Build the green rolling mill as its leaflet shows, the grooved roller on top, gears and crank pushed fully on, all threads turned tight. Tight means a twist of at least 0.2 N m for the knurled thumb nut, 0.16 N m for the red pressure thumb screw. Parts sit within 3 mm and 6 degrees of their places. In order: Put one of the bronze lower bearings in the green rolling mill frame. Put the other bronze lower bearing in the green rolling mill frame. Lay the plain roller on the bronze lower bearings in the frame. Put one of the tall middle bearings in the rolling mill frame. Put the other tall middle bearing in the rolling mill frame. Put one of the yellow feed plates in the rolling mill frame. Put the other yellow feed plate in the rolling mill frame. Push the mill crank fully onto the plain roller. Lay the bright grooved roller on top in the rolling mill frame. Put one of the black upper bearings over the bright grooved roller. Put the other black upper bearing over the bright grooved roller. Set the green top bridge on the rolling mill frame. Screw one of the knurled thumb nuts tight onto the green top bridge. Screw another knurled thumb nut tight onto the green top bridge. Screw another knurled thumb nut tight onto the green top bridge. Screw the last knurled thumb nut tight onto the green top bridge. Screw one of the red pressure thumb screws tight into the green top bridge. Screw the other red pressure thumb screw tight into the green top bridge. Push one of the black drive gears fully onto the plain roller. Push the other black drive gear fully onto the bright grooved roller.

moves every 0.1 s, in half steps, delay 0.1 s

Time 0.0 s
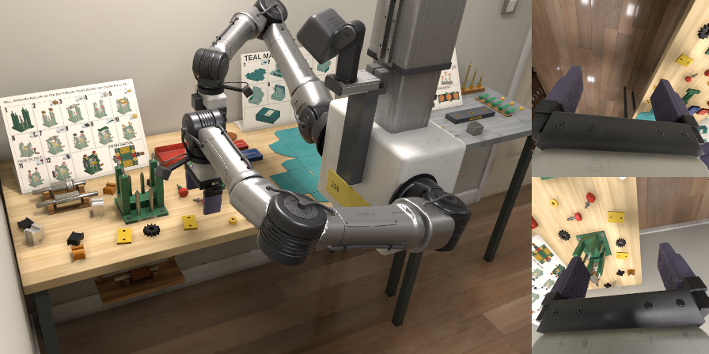C533 R475678587500600500545500411094e510622661 L477684513500600500455500589094e520648445

hold
R500494500 L500494500
R500480500e500482500 L500480500e500482500
R500464500e500464500 L500464500e500464500
R500456500e500456500 L500456500e500456500
R500460500e500458500 L500460500e500458500
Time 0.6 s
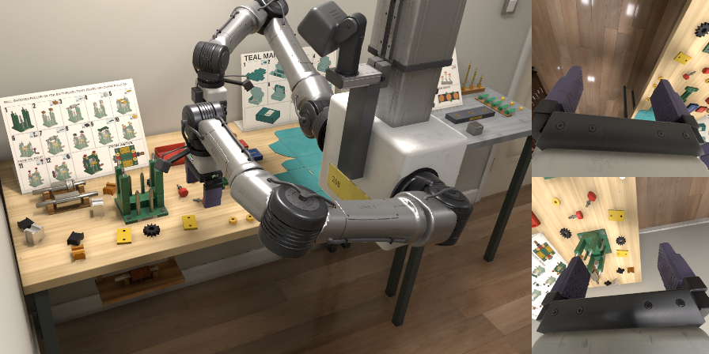C533 R475672587500600500545500411094e510618661 L477678513500600500455500589094e520644445

R500468500e497464500 L500468500e500464500
R500482500e497478500 L500482500
R500496500 L500496500
hold
hold
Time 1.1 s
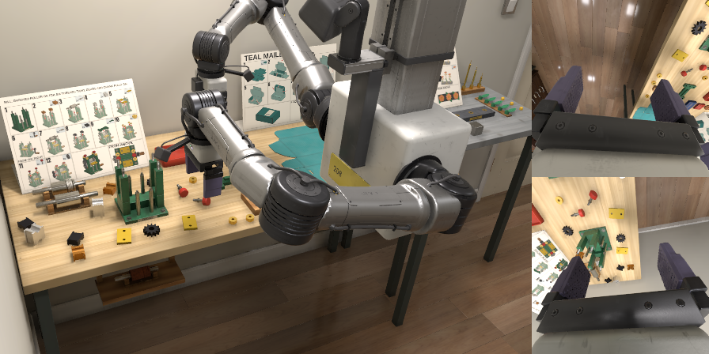C533 R475667587500600500545500411094e510611661 L477673513500600500455500589094e520637445

hold
B500500501
B501500507
B501500517
B502500528
B503500538
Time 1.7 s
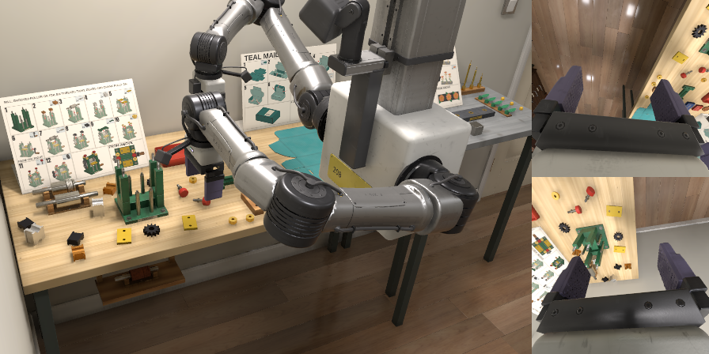C533 R473667583500600500548500412094e507611659 L477672509500600500452500588094e522637443

B504500547
B505499555
B505499562
B506500568
B506499573
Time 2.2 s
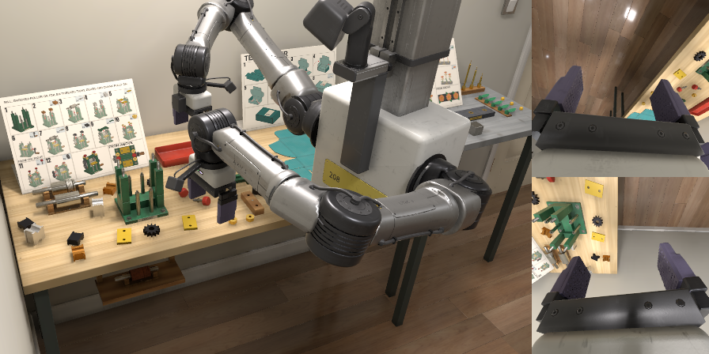C533 R465667559500600500565500424094e484611641 L484672487500600500436500576094e540637432

B506498576
B507498578
B507497580
B506497580
B506497577
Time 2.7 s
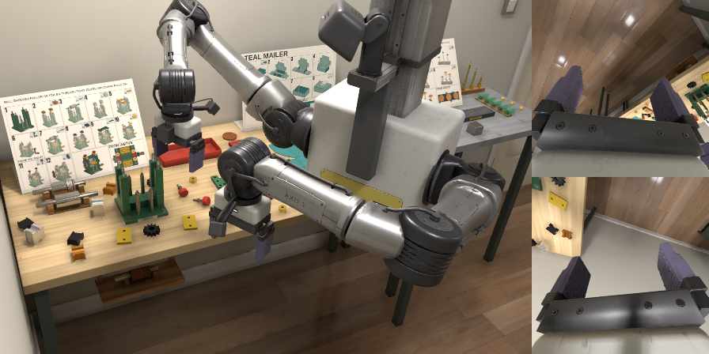C533 R462667522500600500584500446094e456611607 L501672459500600500416500554094e570637423

B505496573
B505496569
B505497564
B504497557
B502497549
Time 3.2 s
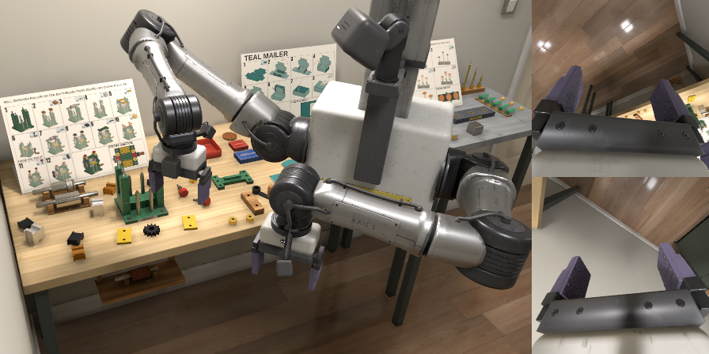C533 R467667491500600500595500470094e440611570 L522672440500600500405500530094e599637423

B502498540
B502499531
B501498521
B500499511
hold
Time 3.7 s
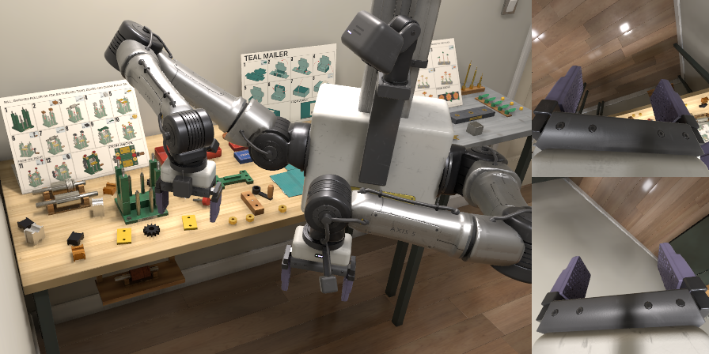C533 R473667477500600500598500482094e435611550 L533672433500600500402500518094e613637427

hold
hold
hold
hold
R488514511504498499500
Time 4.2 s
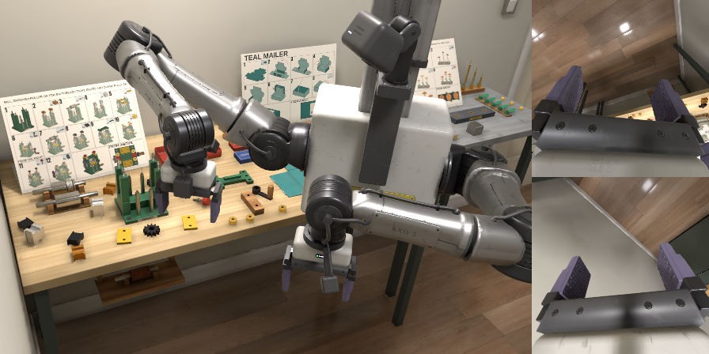C533 R473667477500600500598500482094e435611549 L533672433500600500402500518094e614637427

R472532526510494497500
R455552540516490498500
R440564551520488497500
R434572558525486497500e483558537
R429576562526484498460e499524536
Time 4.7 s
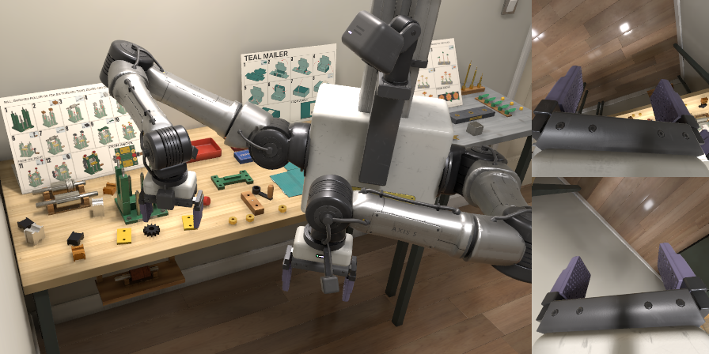C533 R462679486502599513599499490094e430624554 L533672433500600500402500518094e614637427

R426578564527484500460e508498529
R426576564526484501460
R427576563527484503460
R426576561527484503465
R426576561527486503500
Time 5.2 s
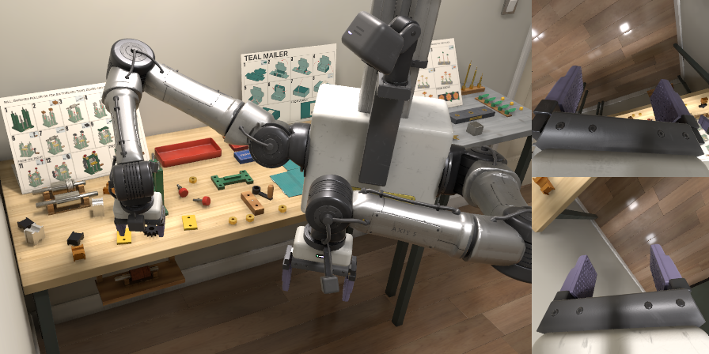C533 R442700503499593537600500505070e430626561 L533672433500600500402500518094e614637427

R424574563525486504500
R424574563525484504500
R424576563526484506500
R426576561526484506500
R424576563526484506500
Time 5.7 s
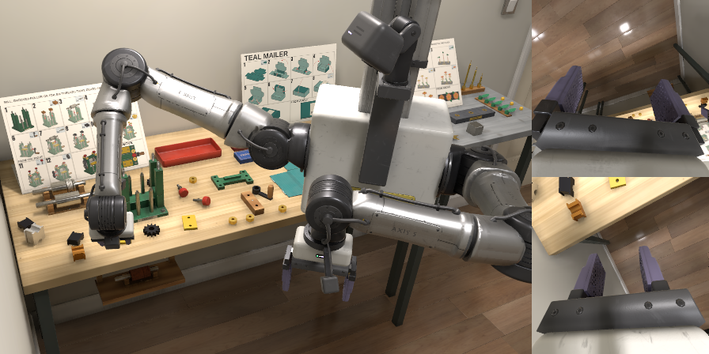C533 R422721519490581558598499518049e428630556 L533672433500600500402500518094e614637427

R423574561526484508500
R425572560524484510500
R428572557523484508500
R433566554523486508500
R446550542518488507500
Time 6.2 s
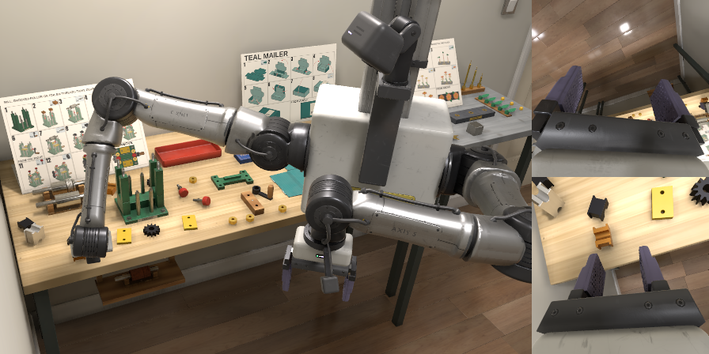C533 R402741535476565572595499532049e423645552 L533672433500600500402500518094e614637427

R463534527511492505500
R481516514505496504500
R494504505
hold
hold
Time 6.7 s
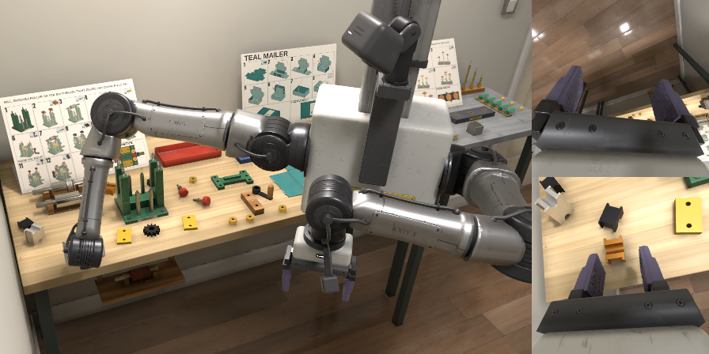C533 R396747540471559576593500536049e422653551 L533672433500600500402500518094e614637427

R484510509500498500500
R470522520500496500500
R473524524
R485520523
R493510515
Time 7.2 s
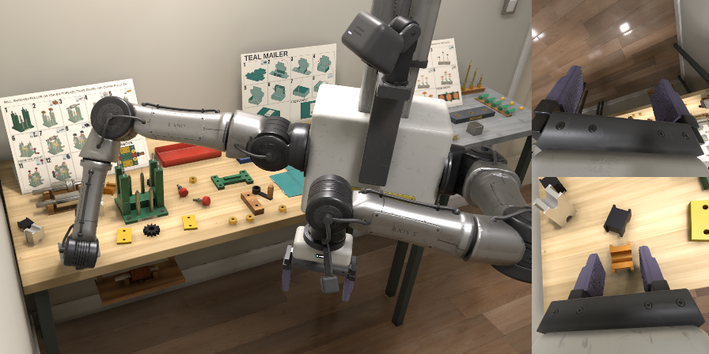C533 R391751544470559575593500538049e422656551 L533672433500600500402500518094e614637427

hold
R500500500
R499500498500500500472
R500500500
R500500500
hold
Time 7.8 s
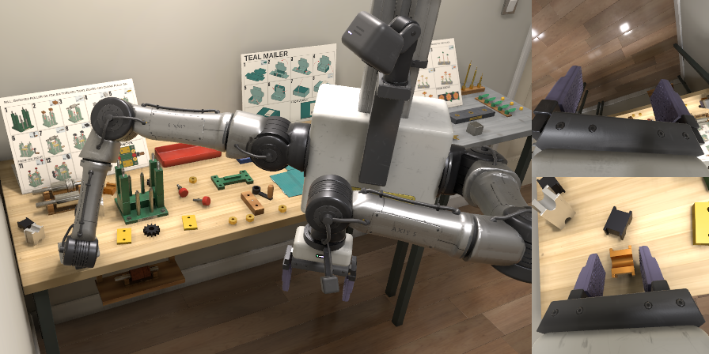C533 R390752545470559575593500538049e422656551 L533672433500600500402500518094e614637427

hold
hold
hold
hold
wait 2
R502484503
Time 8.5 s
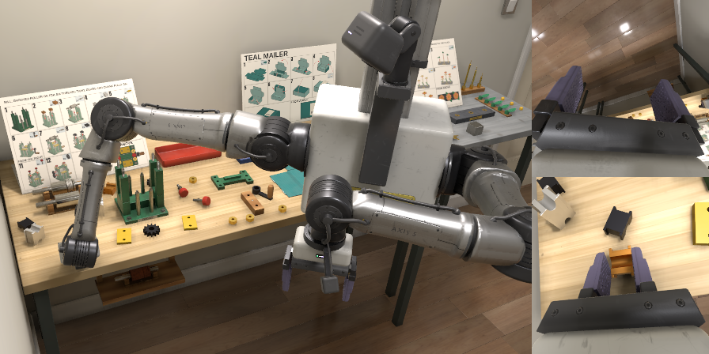C533 R390752545470559575593500538031e422656551 L533672433500600500402500518094e614637427

R505464511
R510444530
R518430549500498500500
R525420561
R528414569500498500500
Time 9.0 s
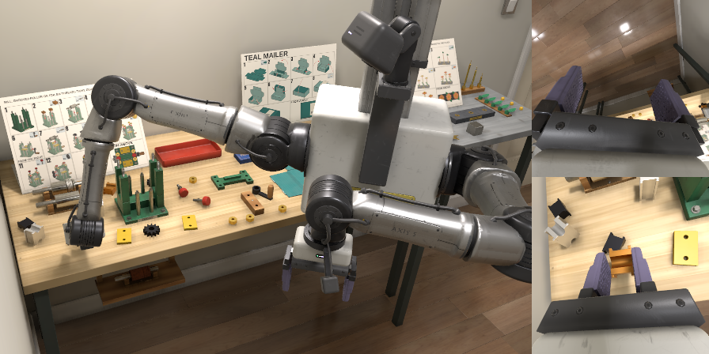C533 R393739553468559574592500539031e424641551 L533672433500600500402500518094e614637427

R527412572500498500500
R529412573502498499500
R530414572502498499500
R530416575500498500500
R532424581500498500500e553422518
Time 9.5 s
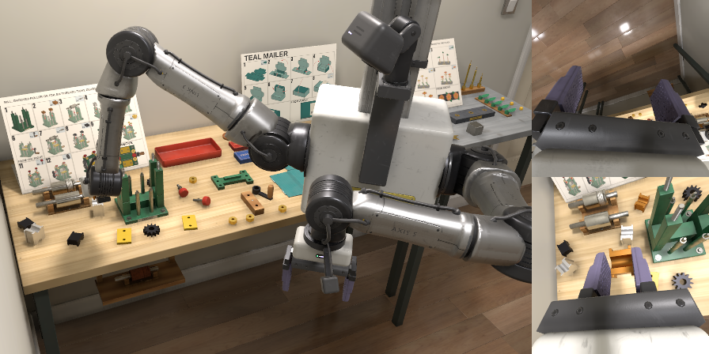C533 R401716573467559573591500542031e435612551 L533672433500600500402500518094e614637427

R535436586500498500500e551436522
R535460586500496500500e538460522
R532484578e522482524
R524512557503498500500e499510526
R514534532
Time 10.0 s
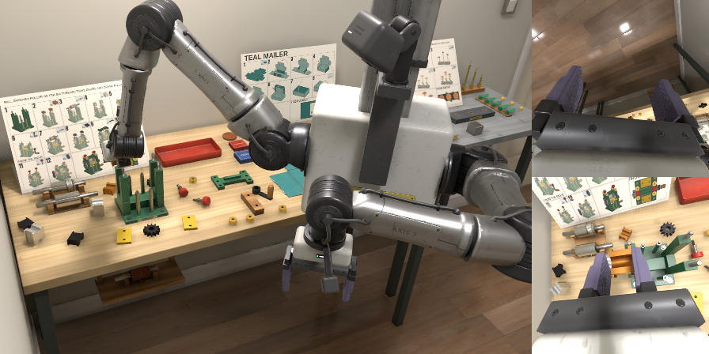C533 R410705595464559572590500544031e446598557 L533672433500600500402500518094e614637427

R507542512
R501536504500500500500
R500522500
hold
hold
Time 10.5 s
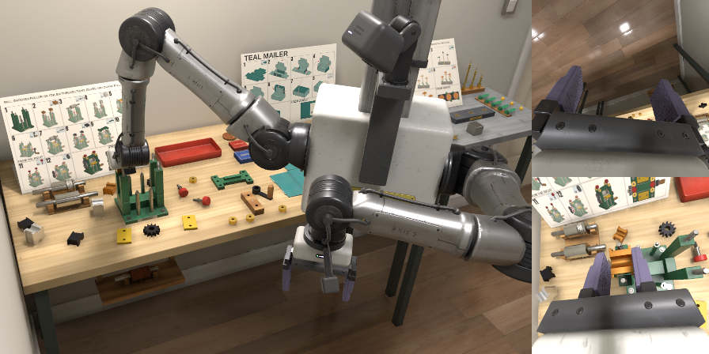C533 R411713598464559572590500544031e441605560 L533672433500600500402500518094e614637427

hold
R498502501
R497506500
R499510498499500498500
R500512500
R500510500
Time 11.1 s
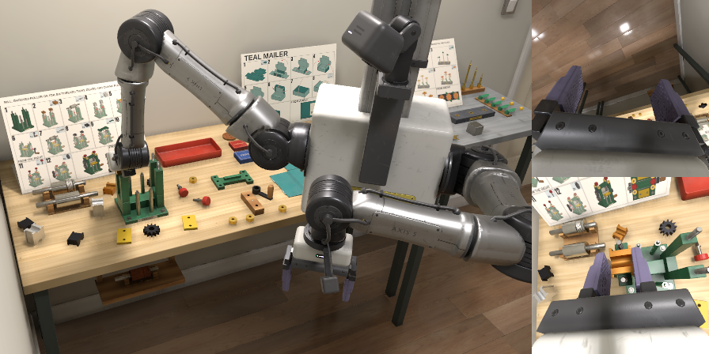C533 R411715597464560572590500544031e440607560 L533672433500600500402500518094e614637427

R500510500
R500510500
R500510500
R500510500
R500510500
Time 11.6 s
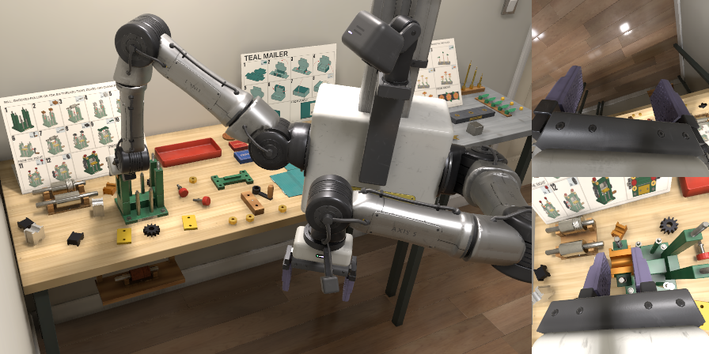C533 R411718598464560572590500545031e439609561 L533672433500600500402500518094e614637427

R500510500
R500510500
R500510500
R500510500
R500510500
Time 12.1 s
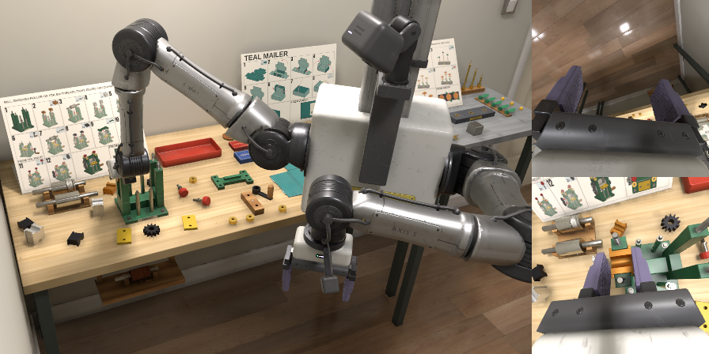C533 R411721598464560572590500544031e437612561 L533672433500600500402500518094e614637427

R500510500
R499510498
R499510498
R500510500
R500512500
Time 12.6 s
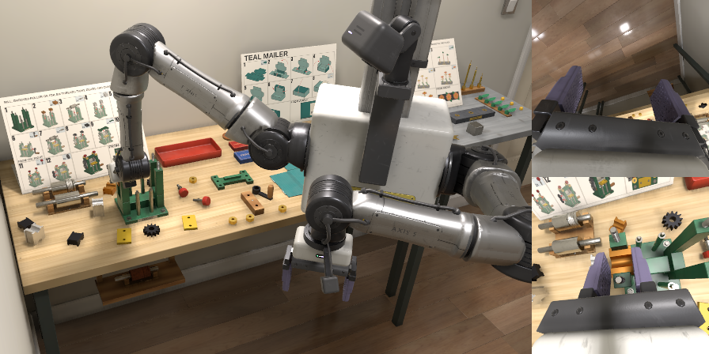C533 R411724598464559572590500544031e435615561 L533672433500600500402500518094e614637427

R500512500
R500510500
R500510500
R500510500
R500510500
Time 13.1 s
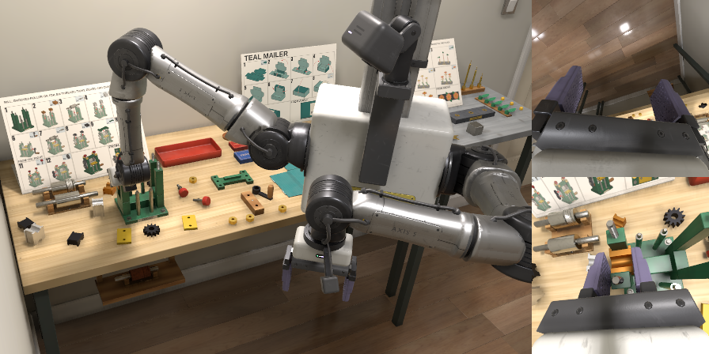C533 R411728598464560572590500545031e434618561 L533672433500600500402500518094e614637427

R500510500
R500510500
R500510500
R500510500
R500510500
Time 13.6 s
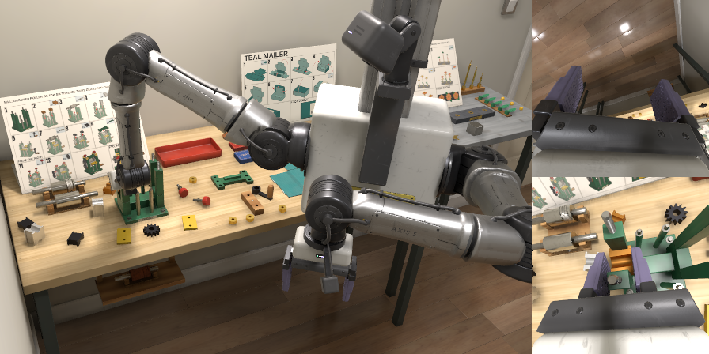C533 R411731598464560572590500544031e432621561 L533672433500600500402500518094e614637427

R500510500
R500510500
R500510500
R500510500
R500510500
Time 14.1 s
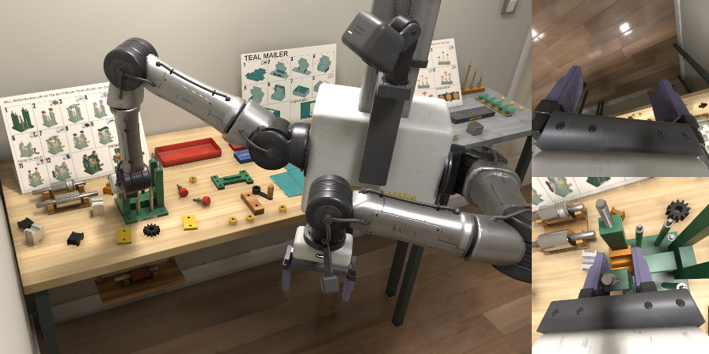C533 R411734598464560572590500544031e431624561 L533672433500600500402500518094e614637427

R500508500
hold
hold
R500498500500500500510
R500498500500500500507
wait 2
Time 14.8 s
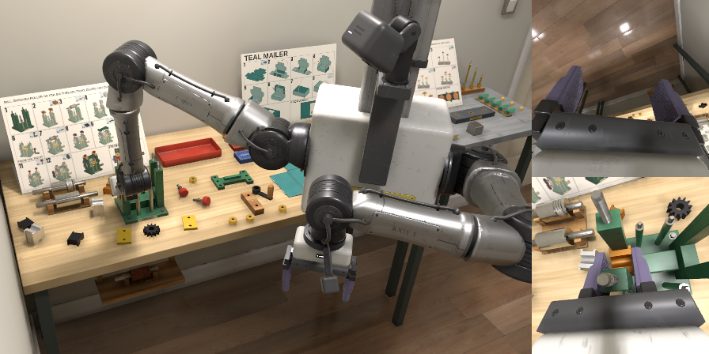C533 R411735598464560572590500545031e430626561 L533672433500600500402500518094e614637427

R499500498
R505490486
R515476469e512474506
R523462454
R526452444
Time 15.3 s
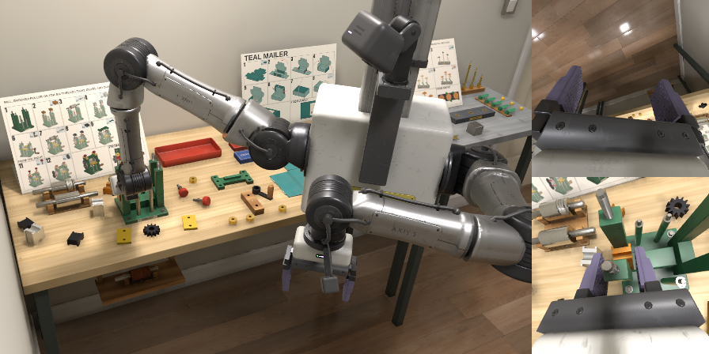C533 R412732594464560572589500545038e432623562 L533672433500600500402500518094e614637427

R519446459493504498500
R507444485485510493511
R486444528477516489500
R469446562471522487500e556430516
R461456575467524489500e546450519
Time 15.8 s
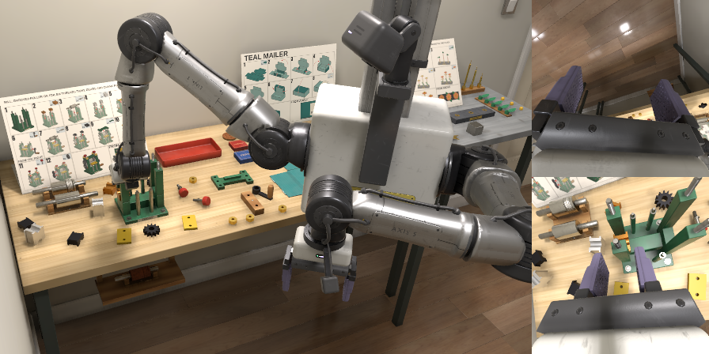C533 R415718589472568568592500538038e441606562 L533672433500600500402500518094e614637427

R462468570467522492500e533474528
R461476565471520494500e536494570
R462496570468520494500e541524614
R463520574464524494500e538556631
R465546568460526497500
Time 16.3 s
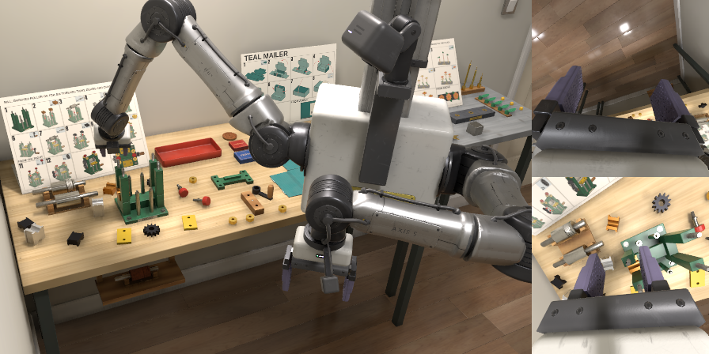C533 R404711608491587548598500518049e452602579 L533672433500600500402500518094e614637427

R466572559460526497500
R472592550462524498500
R477602536461524501500
R485598523465522503500
R491576509475516503500
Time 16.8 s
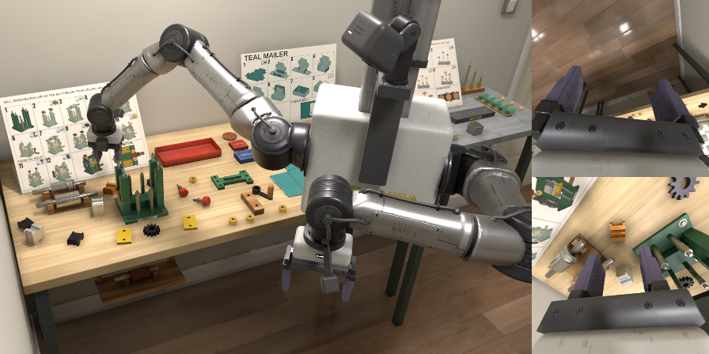C533 R395730623501599513600500493049e457632607 L533672433500600500402500518094e614637427

R497548500485510503500
R499520498
hold
hold
hold
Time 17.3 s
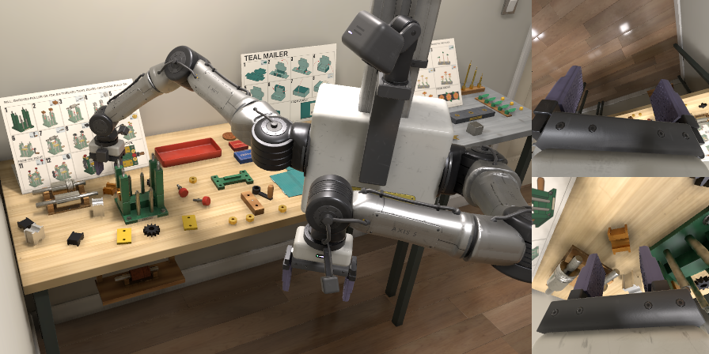C533 R394742624500600500599500485049e458646612 L533672433500600500402500518094e614637427

R499518498e489512495
R499536498e485524493
R498546497
R499548498
R500540500
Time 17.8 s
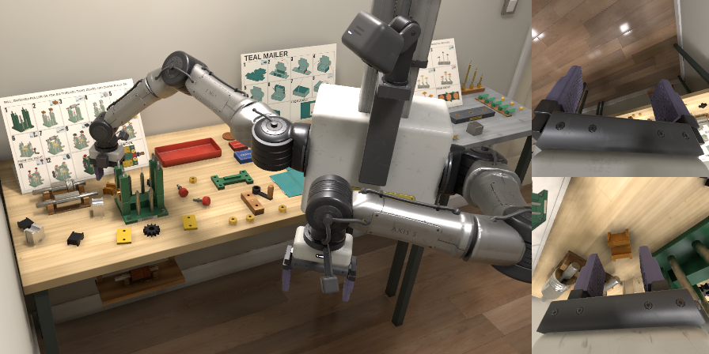C533 R394748624500600500599500485049e456650611 L533672433500600500402500518094e614637427

R500528500
R500514500
hold
hold
R500498500500500500471
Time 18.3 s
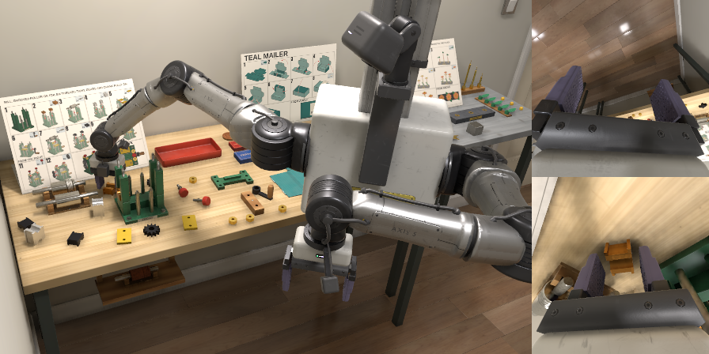C533 R394755624500600500599500485049e455656610 L533672433500600500402500518094e614637427

R500500500
hold
hold
hold
hold
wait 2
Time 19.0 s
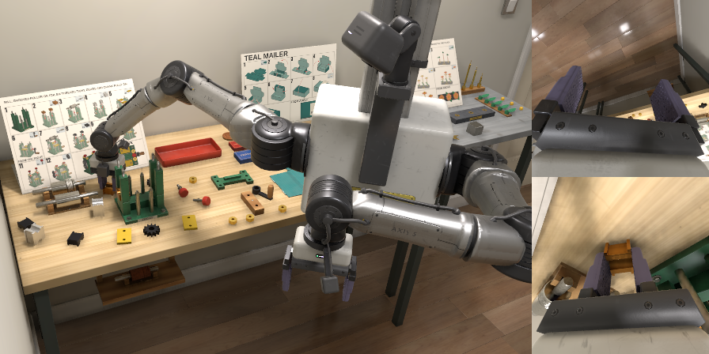C533 R394755624500600500599500485031e455656611 L533672433500600500402500518094e614637427

hold
hold
R500478500500498500500
R500454500500492500500
R496432498500484500500e510448503
R493422488500478500500e506440498
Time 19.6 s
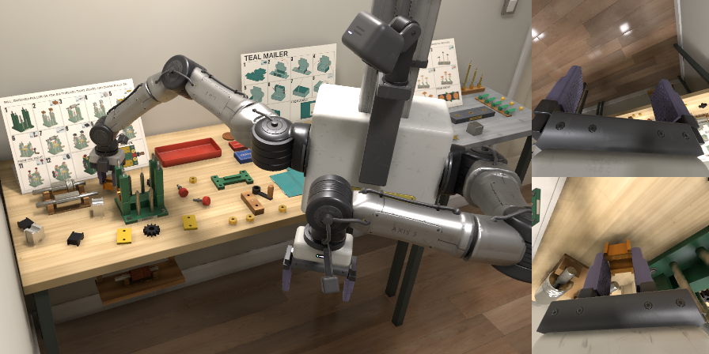C533 R394748624500600500599500489031e456652611 L533672433500600500402500518094e614637427

R483436463500474500500
R470462435499472498500
R458490409499470498500
R455508397500470500500
R453518395500470500500e449512453
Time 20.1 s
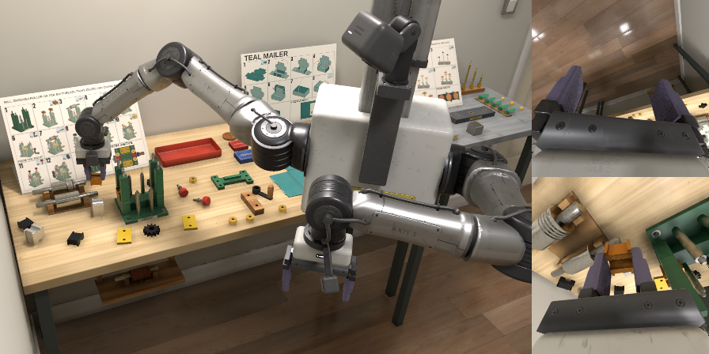C533 R387738608500600500599500515031e453642607 L533672433500600500402500518094e614637427

R455526401498470501500e450518452
R462536417498472501500
R472544438500476500500
R485548466500482500500
R495546489501488502500
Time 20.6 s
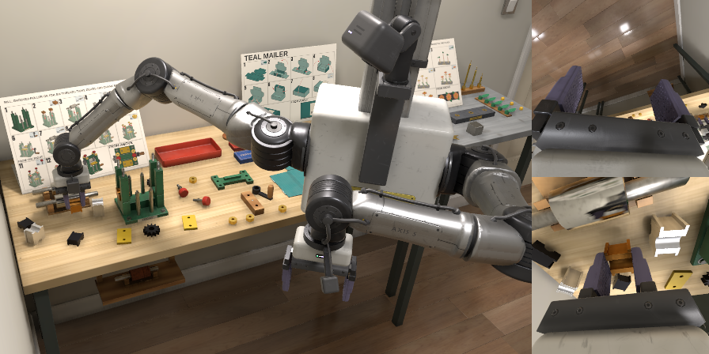C533 R378747585501600500592500540031e441649595 L533672433500600500402500518094e614637427

R501536502501492502500
R500524503
R498512501500498500500
hold
R500498500
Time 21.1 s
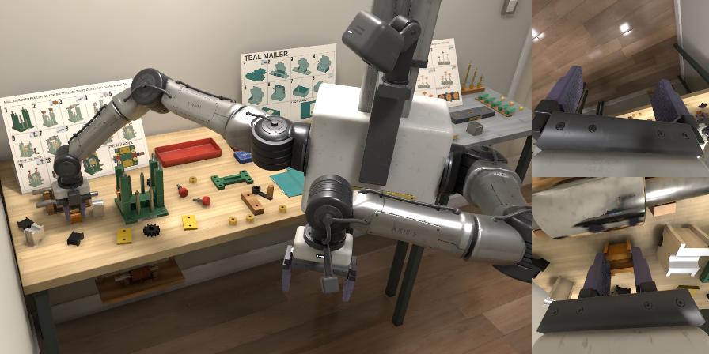C533 R377755585500600500589500545031e439655593 L533672433500600500402500518094e614637427

hold
R500500500500500500510
hold
hold
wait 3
R500496500500500500508
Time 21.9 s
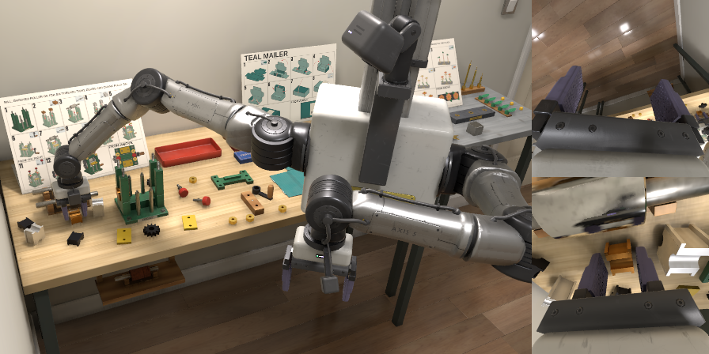C533 R377755585500600500589500545041e439655593 L533672433500600500402500518094e614637427

R500480503507500502500
R500462503515500507500
R498462501528500514500
R499472496541500519500e478434449
R507484485545500521500e469444431
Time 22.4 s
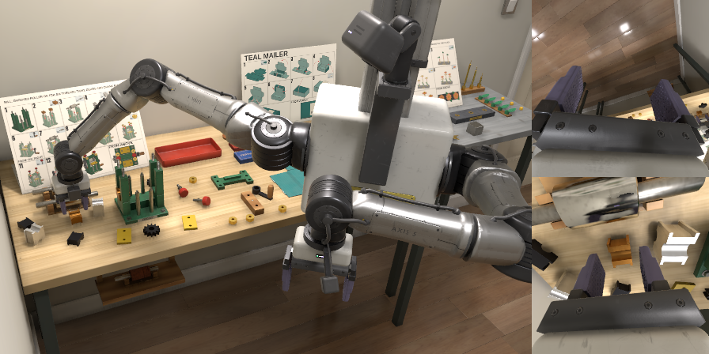C533 R377748586494599512590500544049e438646591 L533672433500600500402500518094e614637427

R510492480546500523500e469460426
R512496479548500522500e470486435
R513496473555500524500e470512442
R515496467562500531500e470534445
R514494468555500532500
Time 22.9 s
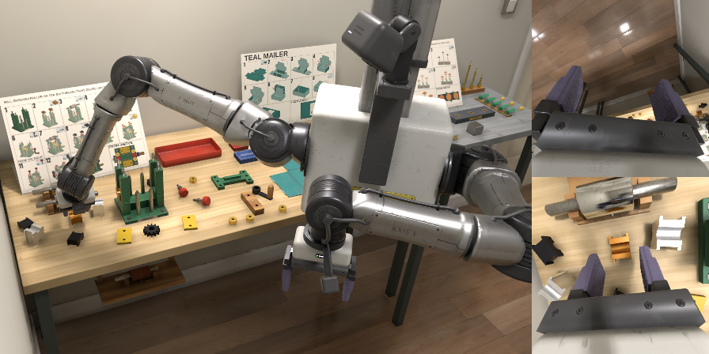C533 R380746581474580554589499545049e430638573 L533672433500600500402500518094e614637427

R510494476542500524500
R503496488524502512500
hold
R500500500503500500500
R501500502
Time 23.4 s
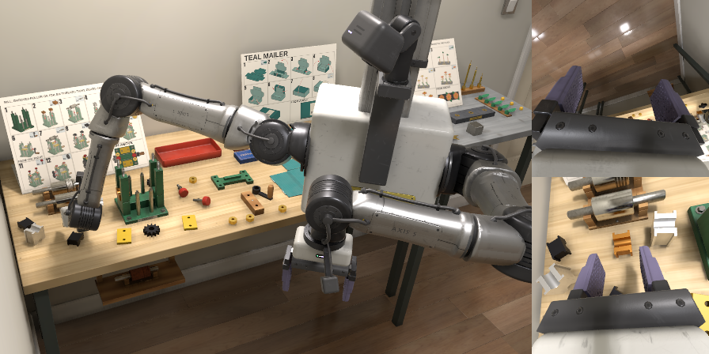C533 R382745575462553575590501545049e426646565 L533672433500600500402500518094e614636427

hold
R495506511
R489516525
R483524535
R481526539
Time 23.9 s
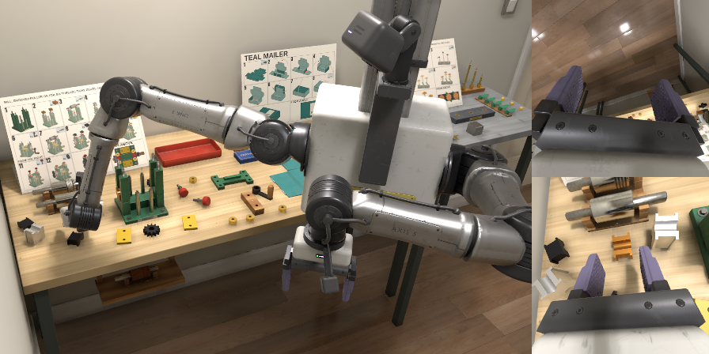C533 R381746578462553576589500545049e426648564 L533672433500600500402500518094e614637427

R484522532
R488516524
R494508512
hold
R500500500
